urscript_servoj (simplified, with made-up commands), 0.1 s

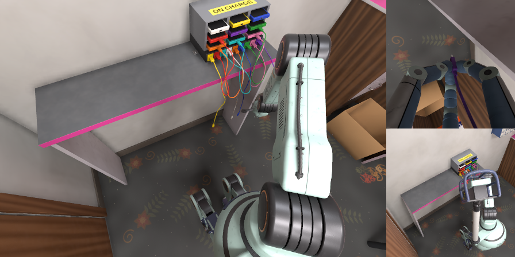R joints 38 62 97 -5 -17 17, 400 -401 538, 32 -35 -88, 59 -65 48, 3, tips 0 -4 146, 8 11 147, -10 5 147. Torso joints 158. Base. Head -25 62. Camera 40 182 1389, 43 -20 -88, -42 -91 0
servoj([0.6662, 1.0889, 1.6968, -0.0815, -0.2927, 0.2964])
rq_move(249)
set_thumb([0.000, -0.004, 0.146])
set_index([0.008, 0.011, 0.147])
set_middle([-0.010, 0.005, 0.147])
set_torso([0.158])
set_base([0.000, 0.000, 0.0000])
set_head([-0.4361, 1.0809])

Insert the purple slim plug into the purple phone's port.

servoj([0.6912, 0.9399, 1.7912, -0.0083, -0.1469, 0.2145])
rq_move(254)
set_thumb([0.000, 0.012, 0.136])
set_index([-0.004, -0.005, 0.137])
set_middle([-0.006, 0.001, 0.144])
set_base([0.000, 0.000, 0.0003])
set_head([-0.4340, 1.0791])
